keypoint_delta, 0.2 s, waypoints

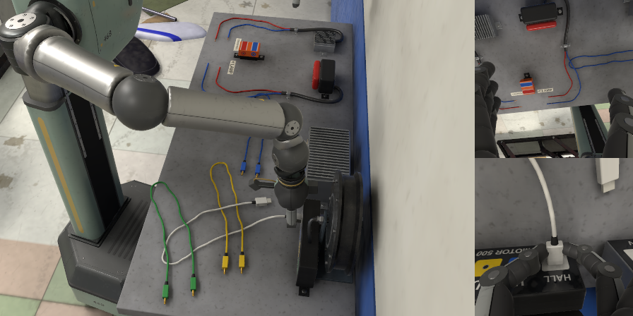R 139 998 742, 10 99 6, 9 -7 99, 12, tips 0 -14 143, 23 104 128, 0 15 146, -23 104 128. L 186 706 1290, 0 100 0, -35 0 -94, 126, tips 0 76 145, 23 -74 147, 0 -74 147, -23 -74 147. Base. Camera 1899, 1 73 68, 100 -1 0

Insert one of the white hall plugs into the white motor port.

R502501500506498510504500486t500537475i500500500m500447454r500499501 L503501500500501499500501499 B500500500
